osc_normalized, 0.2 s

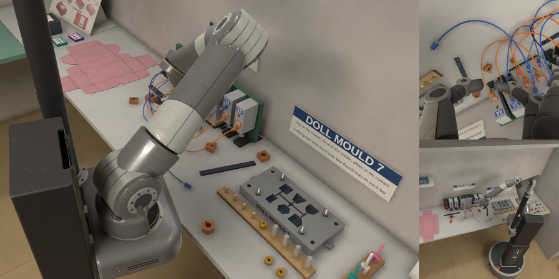R 373 478 192, 27 18 -95, 21 95 24, 20, tips 0 -23 158, 30 125 156, 0 20 160, -30 125 157. Base. Camera -22 -604 1107, 30 69 -66, 94 -35 6

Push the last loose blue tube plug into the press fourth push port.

[-0.073, -0.181, -0.035, -0.047, 0.016, -0.210, 0.74, 0.000, 0.000, 0.000, 0.000, 0.000, 0.000, 0.000, 0.000, 0.000, 0.000, 0.000, 0.000, 0.000, 0.000, 0.000]
